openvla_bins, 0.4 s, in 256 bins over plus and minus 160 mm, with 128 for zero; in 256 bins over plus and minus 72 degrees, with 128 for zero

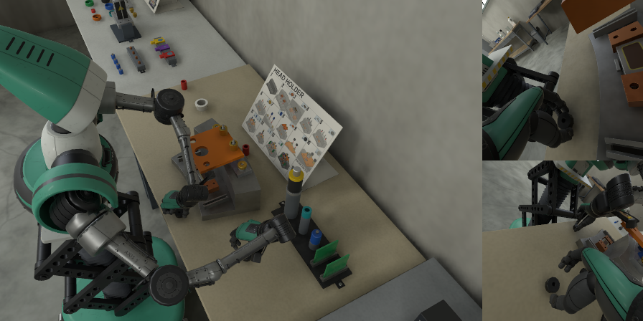R 16 281 1248, 0 68 74, -83 -41 37, 52, tips 15 13 124, 24 80 125, 6 80 125, -10 40 66, -22 39 60. L -216 179 1392, 1 67 74, 84 40 -37, 28, tips 15 -24 125, 24 -66 126, 6 -68 126, -10 -40 66, -21 -39 60. Base. Camera 1168, -1 -67 -74

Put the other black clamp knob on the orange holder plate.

128 128 128 128 128 128 138 128 128 128 128 128 128 128 128 128 128 128 128 128 128 128 128 128 128 128 128 128 26 131 103 118 126 141 123 127 141 123 129 128 124 129 128 124 128 128 128
